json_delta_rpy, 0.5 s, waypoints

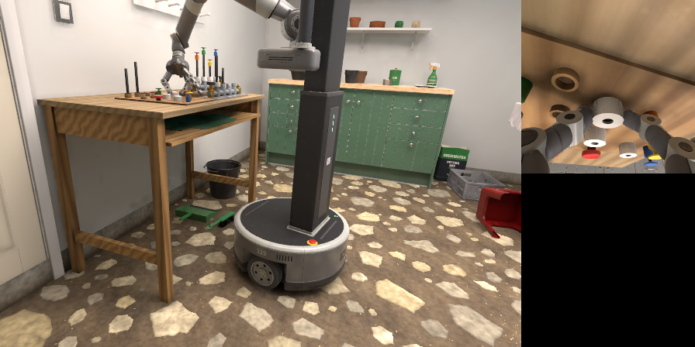R 570 234 877, -29 41 -86, -86 -52 4, 31, tips 0 -29 175, 30 118 163, 0 26 177, -30 118 163. Base. Camera -606 1357 999, 48 -81 -32, -85 -52 5

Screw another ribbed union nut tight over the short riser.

{"arm": {"position": {"x": 2.7, "y": -8.1, "z": 105.3}, "rotation": {"roll": 0.1, "pitch": 0.2, "yaw": 7.4}, "grip": 0.10, "thumb": {"thumb_x": 0.0, "thumb_y": 15.2, "thumb_z": -5.0}, "index": {"index_x": 0.0, "index_y": -15.3, "index_z": 10.3}, "middle": {"middle_x": 0.0, "middle_y": -22.9, "middle_z": -8.0}, "ring": {"ring_x": 0.0, "ring_y": -15.2, "ring_z": 10.2}}, "base": {"forward": 0.2, "left": 0.0, "turn_left": 0.0}}
